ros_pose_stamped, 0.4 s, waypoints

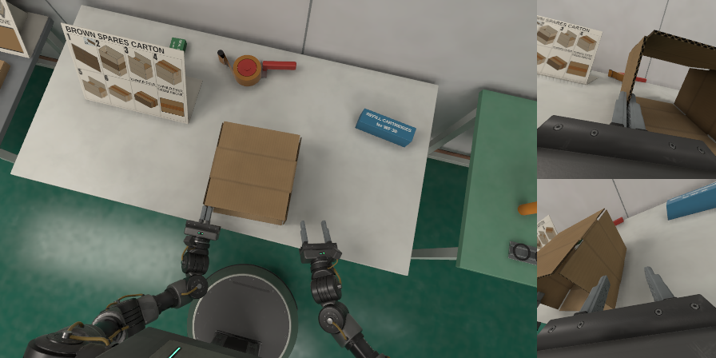R 476 -164 130, 87 33 -35, 27 -94 -21, 61. L 469 193 93, 99 4 10, 4 -100 0, 3. Base. Camera 345 -49 1271, 21 5 -98, 24 -97 0
right_pose: {position: {x: 0.4759, y: -0.1637, z: 0.1296}, orientation: {x: -0.821, y: -0.055, z: -0.543, w: 0.167}}
right_gripper: {position: 0.0606}
left_pose: {position: {x: 0.4693, y: 0.1928, z: 0.0931}, orientation: {x: -0.669, y: -0.013, z: -0.743, w: 0.018}}
left_gripper: {position: 0.0028}
base: {forward: 0.0000, left: 0.0000, turn_left: 0.000}

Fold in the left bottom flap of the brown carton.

right_pose: {position: {x: 0.4322, y: -0.1245, z: 0.1029}, orientation: {x: -0.735, y: -0.040, z: -0.667, w: 0.113}}
left_pose: {position: {x: 0.4694, y: 0.1929, z: 0.0929}, orientation: {x: -0.670, y: -0.015, z: -0.742, w: 0.016}}
left_gripper: {position: 0.0012}
